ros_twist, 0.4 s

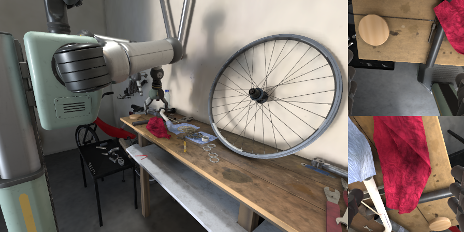R 531 198 132, 8 21 -97, -93 37 0, 113, tips 0 -66 145, 23 64 147, 0 64 147, -23 64 147. L 522 451 213, 0 0 -100, 0 -100 0, 126, tips 0 76 145, 23 -74 147, 0 -74 147, -23 -74 147. Camera -23 -734 404, 57 77 -27, 80 -59 1

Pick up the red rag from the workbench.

right_twist: {linear: {x: -0.003, y: -0.004, z: -0.096}, angular: {x: 0.00, y: 0.00, z: 0.00}}
right_gripper: {position: 0.100}
right_thumb: {thumb_x: 0.000, thumb_y: 0.014, thumb_z: 0.001}
right_index: {index_x: 0.000, index_y: -0.019, index_z: 0.001}
right_middle: {middle_x: 0.000, middle_y: -0.019, middle_z: 0.001}
right_ring: {ring_x: 0.000, ring_y: -0.019, ring_z: 0.001}
left_twist: {linear: {x: 0.000, y: 0.000, z: 0.000}, angular: {x: 0.00, y: 0.00, z: 0.00}}
left_gripper: {position: 0.126}
left_thumb: {thumb_x: 0.000, thumb_y: 0.000, thumb_z: 0.000}
left_index: {index_x: 0.000, index_y: 0.000, index_z: 0.000}
left_middle: {middle_x: 0.000, middle_y: 0.000, middle_z: 0.000}
left_ring: {ring_x: 0.000, ring_y: 0.000, ring_z: 0.000}
